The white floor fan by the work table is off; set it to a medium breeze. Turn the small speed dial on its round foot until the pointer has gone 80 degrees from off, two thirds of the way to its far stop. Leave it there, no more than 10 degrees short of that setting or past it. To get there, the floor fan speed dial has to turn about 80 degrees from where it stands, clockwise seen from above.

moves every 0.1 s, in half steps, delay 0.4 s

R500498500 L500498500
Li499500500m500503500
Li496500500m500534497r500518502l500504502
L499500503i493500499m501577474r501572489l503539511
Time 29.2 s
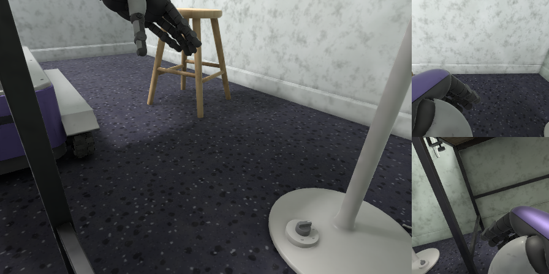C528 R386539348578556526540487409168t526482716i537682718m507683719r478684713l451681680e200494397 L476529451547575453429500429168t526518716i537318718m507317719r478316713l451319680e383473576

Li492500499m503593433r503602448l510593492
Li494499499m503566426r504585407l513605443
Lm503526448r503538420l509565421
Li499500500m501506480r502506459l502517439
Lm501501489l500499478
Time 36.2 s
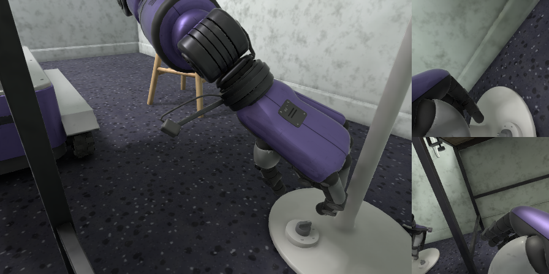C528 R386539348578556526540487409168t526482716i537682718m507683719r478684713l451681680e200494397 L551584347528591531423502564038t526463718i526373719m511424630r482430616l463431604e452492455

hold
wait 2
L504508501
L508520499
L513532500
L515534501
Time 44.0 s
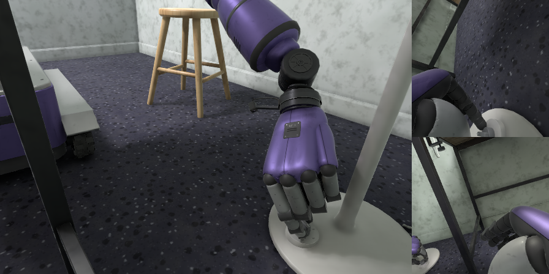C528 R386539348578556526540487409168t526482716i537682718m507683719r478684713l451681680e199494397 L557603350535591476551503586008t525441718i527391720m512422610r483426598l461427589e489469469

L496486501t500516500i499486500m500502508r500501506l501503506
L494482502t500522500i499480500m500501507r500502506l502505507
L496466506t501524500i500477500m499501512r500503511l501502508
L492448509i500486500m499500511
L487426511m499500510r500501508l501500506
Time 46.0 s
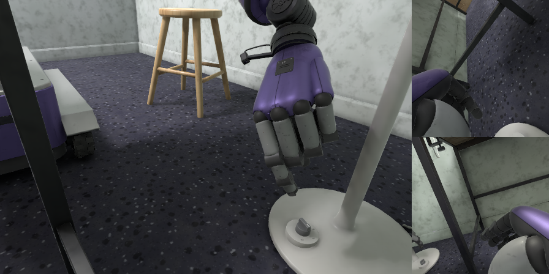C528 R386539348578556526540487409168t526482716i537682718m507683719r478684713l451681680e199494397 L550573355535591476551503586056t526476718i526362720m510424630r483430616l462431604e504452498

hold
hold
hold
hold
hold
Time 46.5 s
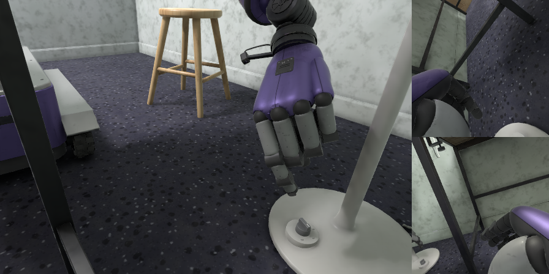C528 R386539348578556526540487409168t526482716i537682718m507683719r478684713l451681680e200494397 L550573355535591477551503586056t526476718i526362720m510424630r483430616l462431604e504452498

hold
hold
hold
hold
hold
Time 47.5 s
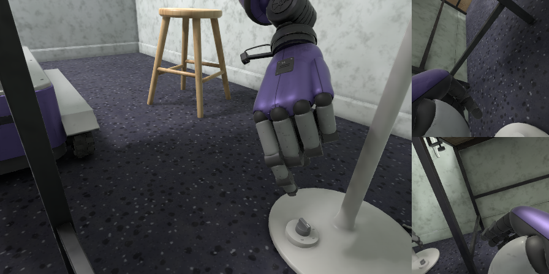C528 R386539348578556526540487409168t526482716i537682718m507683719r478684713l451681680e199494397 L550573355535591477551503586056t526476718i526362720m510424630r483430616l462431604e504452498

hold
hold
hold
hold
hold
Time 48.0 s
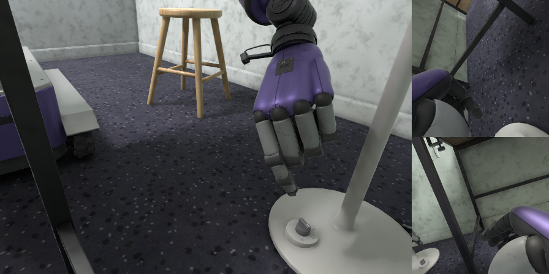C528 R386539348578556526540487409168t526482716i537682718m507683719r478684713l451681680e199494397 L550573355535591477551503586056t526476718i526362720m510424630r483430616l462431604e504452498

hold
hold
hold
hold
hold
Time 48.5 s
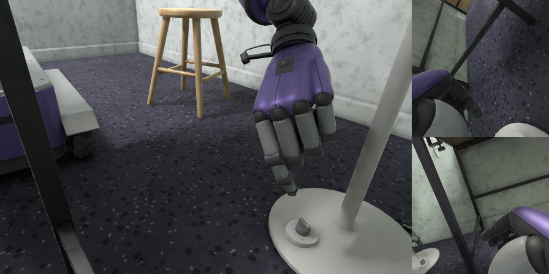C528 R386539348578556526540487409168t526482716i537682718m507683719r478684713l451681680e200494397 L550573355535591477551503586056t526476718i526362720m510424630r483430616l462431604e504452498

hold
hold
hold
hold
hold
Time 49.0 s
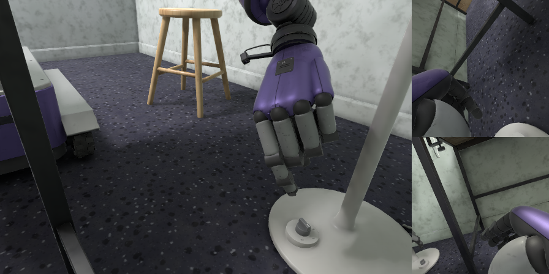C528 R386539348578556526540487409168t526482716i537682718m507683719r478684713l451681680e199494397 L550573355535591477551503586056t526476718i526362720m510424630r483430616l462431604e504452498

hold
hold
hold
hold
hold
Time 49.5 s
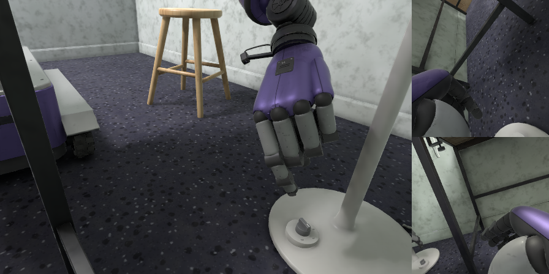C528 R386539348578556526540487409168t526482716i537682718m507683719r478684713l451681680e199494397 L550573355535591477551503586056t526476718i526362720m510424630r483430616l462431604e504452498

hold
hold
hold
hold
hold
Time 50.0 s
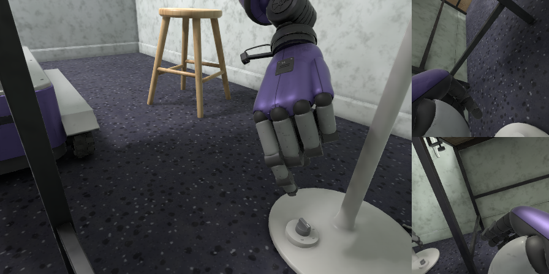C528 R386539348578556526540487409168t526482716i537682718m507683719r478684713l451681680e200494397 L550573355535591477551503586056t526476718i526362720m510424630r483430616l462431604e504452498

done
